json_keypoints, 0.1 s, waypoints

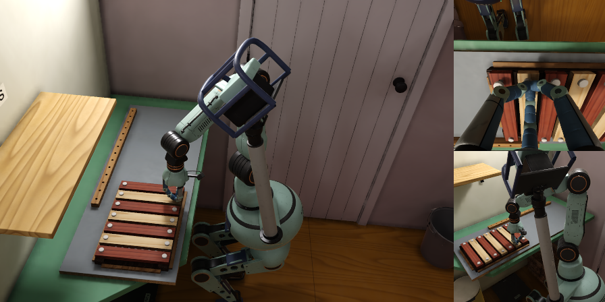R 255 145 73, 0 0 -100, 58 82 0, 0, tips 0 -4 146, 6 5 146, -5 5 147. Base. Camera 182 1256 1262, -7 -76 -65, -100 3 6
{"arm": {"points": [255.3, 144.7, 192.9, 249.3, 136.4, 73.0, 260.9, 152.7, 72.9], "thumb": [0.0, -4.2, 146.2], "index": [6.0, 4.5, 146.3], "middle": [-5.1, 5.1, 147.1]}, "base": [0.0, 0.0, 0.000]}

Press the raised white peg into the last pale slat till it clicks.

{"arm": {"points": [253.1, 144.6, 176.9, 247.3, 136.5, 56.9, 258.9, 152.8, 56.9], "thumb": [0.0, 3.3, 142.5], "index": [-1.9, -1.3, 141.7], "middle": [3.8, -2.2, 141.7]}, "base": [0.3, 0.0, 0.000]}
